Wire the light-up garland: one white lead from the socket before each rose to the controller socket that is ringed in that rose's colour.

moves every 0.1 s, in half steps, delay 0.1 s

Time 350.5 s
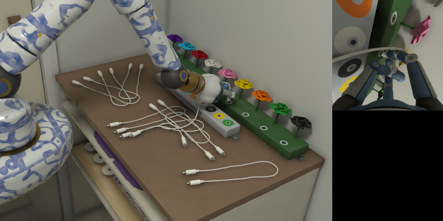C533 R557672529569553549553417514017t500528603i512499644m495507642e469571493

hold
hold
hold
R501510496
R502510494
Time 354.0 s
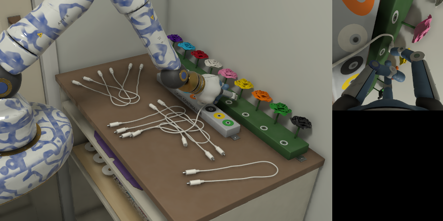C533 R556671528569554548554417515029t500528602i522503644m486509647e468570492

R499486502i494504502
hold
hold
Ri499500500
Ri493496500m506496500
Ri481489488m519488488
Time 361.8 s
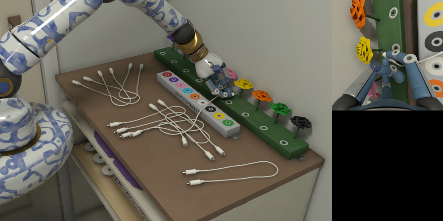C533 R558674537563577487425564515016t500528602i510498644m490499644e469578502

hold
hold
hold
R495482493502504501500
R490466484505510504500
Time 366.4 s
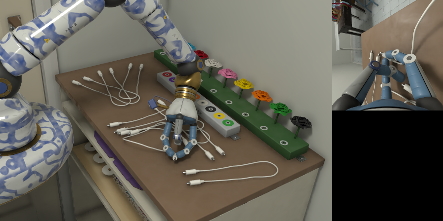C533 R516678466486566426515575564016t500528601i510497644m491500644e472577494

R532426556540512460500
R535442565547514455500
R537458569552516455500
R537466569556518456500
R537474569557520458500
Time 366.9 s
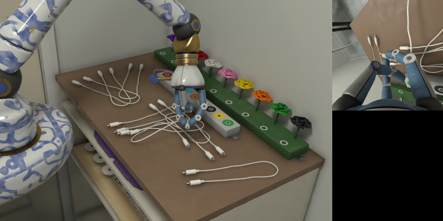C533 R523663480505587451541543580016t500528602i510497644m491500644e458558485

R537482569558520460500
R536488570560518464500
R539492570562518465500
R540496571565518468500
R543502574565516470500
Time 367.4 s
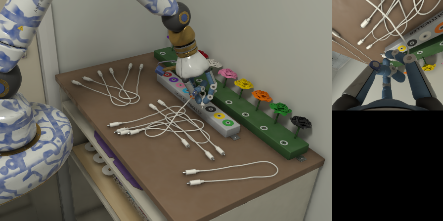C533 R535658501537593499562477575015t500528601i510497644m491501644e451551478

R548508575565516473500
R552516576566514476500
R557528572560512479500
R560536566552508483500
R547540551534504489500
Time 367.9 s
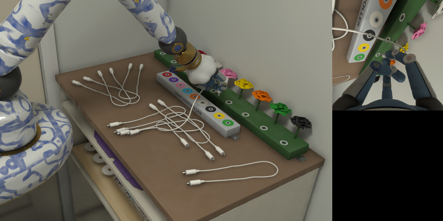C533 R549660521559571538559429539015t500528601i510497644m492502644e463557466

R532536531518502494500
R515524517
hold
hold
hold
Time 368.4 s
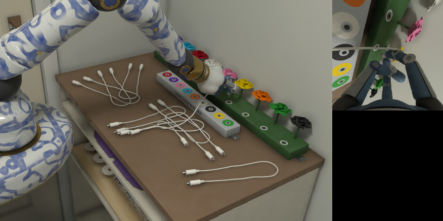C533 R557666529564561547556421526015t500528601i510497644m492502644e475569462

hold
hold
hold
hold
hold
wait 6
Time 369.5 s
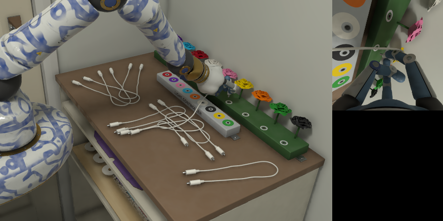C533 R557666529564561547556421526015t500528602i510497644m492502644e475569462

hold
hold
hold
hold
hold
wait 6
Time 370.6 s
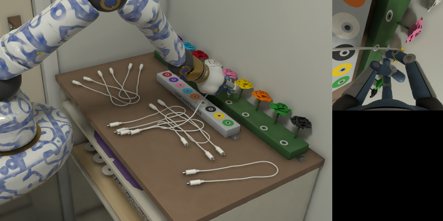C533 R557666529564561547556421526015t500528602i510497644m492502644e475569462

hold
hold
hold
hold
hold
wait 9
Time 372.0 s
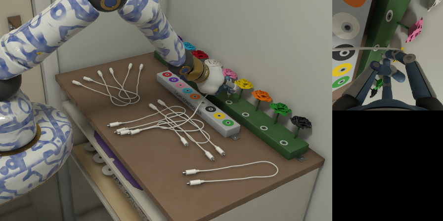C533 R557666529564561547556421526015t500528601i510497644m492502644e475569462

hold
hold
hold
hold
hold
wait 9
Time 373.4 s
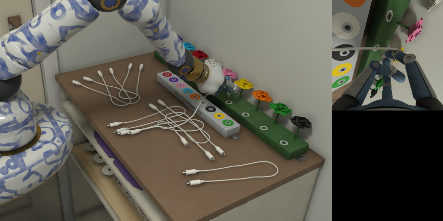C533 R557666529564561547556421526015t500528601i510497644m492502644e475569462

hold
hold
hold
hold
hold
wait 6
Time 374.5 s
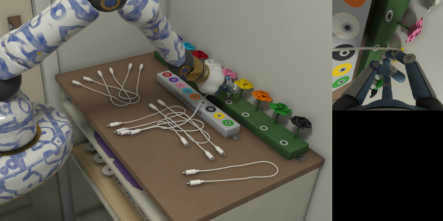C533 R557666529564561547556421526015t500528602i510497644m492502644e475569462

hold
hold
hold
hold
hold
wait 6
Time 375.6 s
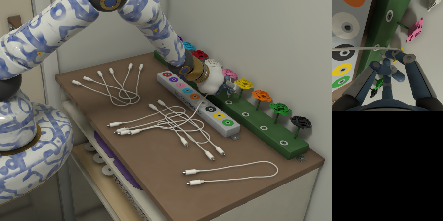C533 R557666529564561547556421526015t500528602i510497644m492502644e475569462

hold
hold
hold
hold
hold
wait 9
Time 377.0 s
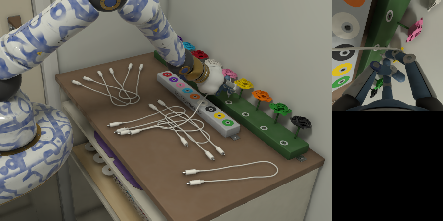C533 R557666529564561547556421526015t500528601i510497644m492502644e475569462

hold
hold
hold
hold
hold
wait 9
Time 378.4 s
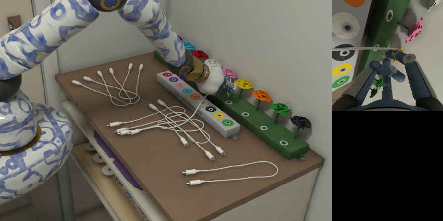C533 R557666529564561547556421526015t500528601i510497644m492502644e475569462

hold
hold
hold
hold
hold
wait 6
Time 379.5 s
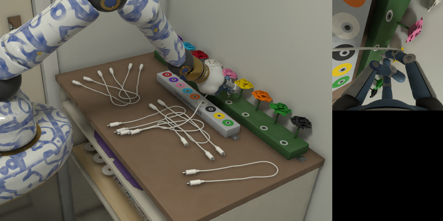C533 R557666529564561547556421526015t500528602i510497644m492502644e475569462

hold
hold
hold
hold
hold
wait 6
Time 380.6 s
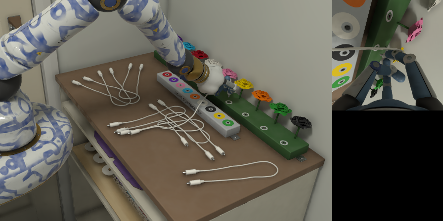C533 R557666529564561547556421526015t500528602i510497644m492502644e475569462

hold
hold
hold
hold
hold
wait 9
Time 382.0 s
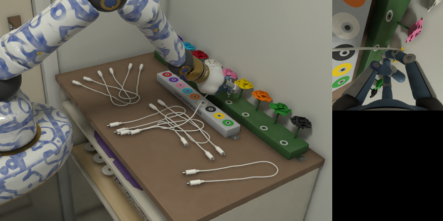C533 R557666529564561547556421526015t500528601i510497644m492502644e475569462

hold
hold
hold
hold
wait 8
R495476493499500502500
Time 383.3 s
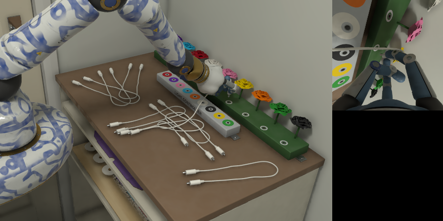C533 R557666529564561547556421526015t500528601i510497644m492502644e475569462

R488454483494500508500
R469446459485500521500
R452456438477500535500
R444472423472498541500
R440488418469498544500
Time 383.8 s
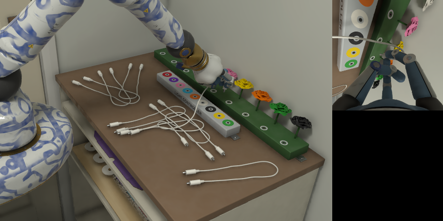C533 R552658523557570543563429531015t500528602i510497644m492502644e465558461

R439502417468500546500
R439508417468500546500
R440514418468500546500
R441520417465500546500
R442524419466500545500e523516503
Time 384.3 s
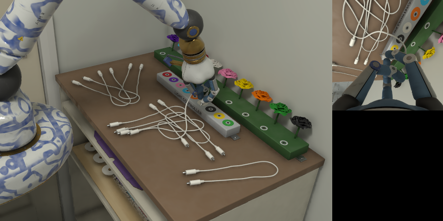C533 R533658500521596519584473546015t500528601i510496644m492502643e458553462

R442530422468498546500
R442538422469498544500
R447546426469500542500
R450558431471500539500
R457570442475500534500
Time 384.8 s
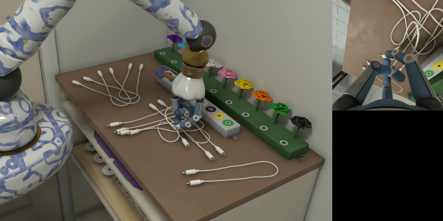C533 R519665481486599495586515549015t500528602i510496644m492502643e465558463

R472566462484500523500
R487552481491500511500
R495530493
hold
hold
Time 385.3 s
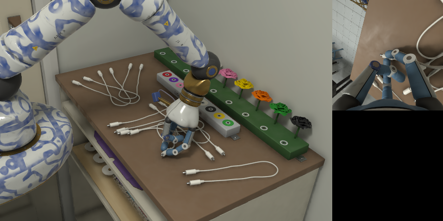C533 R510681471465592481580539545015t500528601i510496644m492502644e474568464

hold
hold
hold
hold
hold
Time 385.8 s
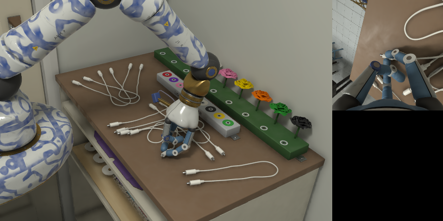C533 R510681471466592481580539545015t500528602i510496644m492502643e474568464

Ri510506500m490506500
Ri509505499m491505499
Rt500500501i510505499m491505499
Ri507507502m492505502
Ri500506504m498502504
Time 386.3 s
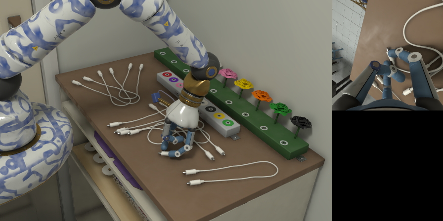C533 R510681471466592481580539545024t500528602i516501642m486506642e474568464

Ri497505503m501501503
Ri496502502m503499502
Ri497501501
Ri498501501m502500501
hold
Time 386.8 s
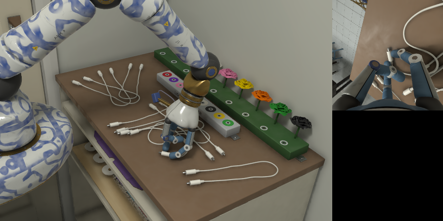C533 R510681471466592481580539545027t500528602i517508646m484509646e474568464

Ri499500500
Rm501500500
hold
hold
hold
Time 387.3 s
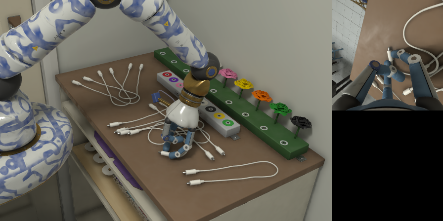C533 R510681471466592481580539545026t500528602i515508647m485508647e474568464

R498488499
R500476500
R511474506
R521480512
R524486515
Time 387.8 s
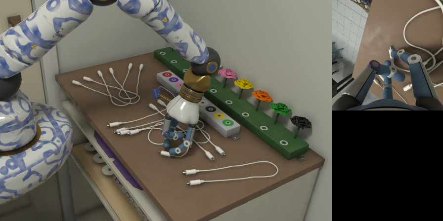C533 R511677471466592481580539545026t500528603i515508647m485509647e473566464

R521488512
R514494509
hold
R500500500
hold
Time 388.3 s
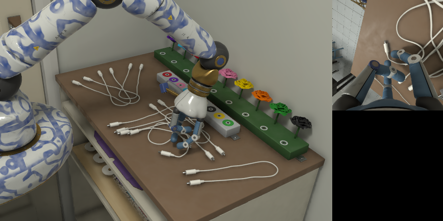C533 R515675474466592481580539545026t500528602i515508647m485509647e474568466

R501498498502502501500
R503494497502512504500
R505488494502526510500
R506488489505542517500
R509492486504554521500
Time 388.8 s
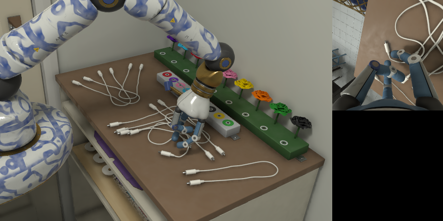C533 R516673473459590487584543535026t500528602i515508647m485509647e475570464

R510498485501558527500
R509502486499556530500
R507506485496554533500
R504510485494550533500
R502516488495540529500
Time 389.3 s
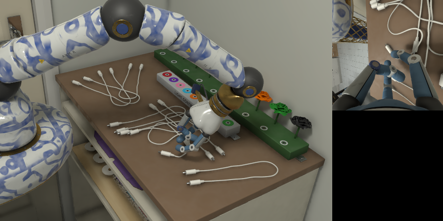C533 R517672470439579511579561497026t500528603i515508647m485509647e484583458

R498520496496526520500
R496514499498512509500
hold
R500500500500500500500
hold
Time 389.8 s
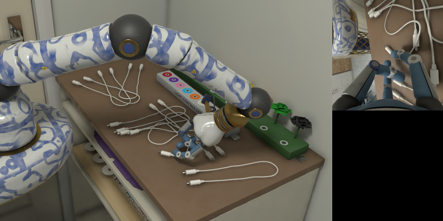C533 R517675469432570522566572479026t500528603i515508647m485509647e488592454

R500500500
R497498500
R489498504
R481498508
R474502510
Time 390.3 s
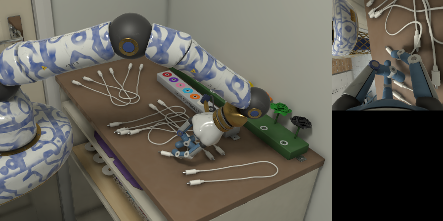C533 R516676469431569522566572479026t500528602i515508647m485509647e488591455

R474510510
R485520506500498500500
R497528500
R503528500
R501520498
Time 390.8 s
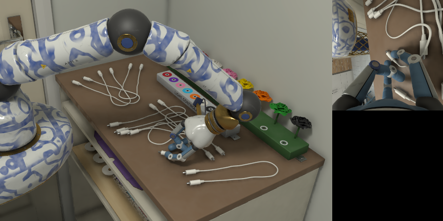C533 R512680471431569521566572480026t500528602i515508647m485509647e487590455

R500510500
Rm499500500
Ri499503500m499502501
Ri499505500m498504501
Ri499506501m498506502
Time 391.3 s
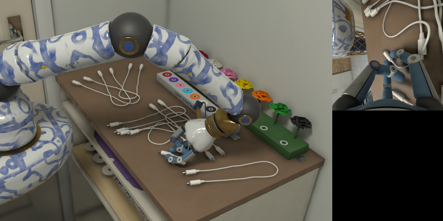C533 R512682471431569521566572480024t500528603i515507646m486507646e488591455

Ri499507501m497507502
Ri500508502m497508502
R500504500i501508502m497508502
R500506500
hold
hold
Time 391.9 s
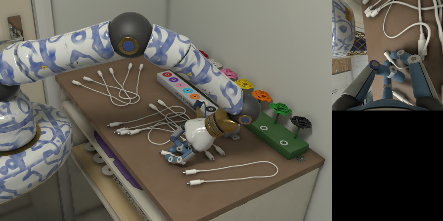C533 R512682471431569521566572480025t500528603i514508646m485508646e488591455

Ri502500501m500501501
Ri503500501
Ri493495500m510496499
Ri481490489m519491489
Ri482492489m516493490
Ri484496490m514496492
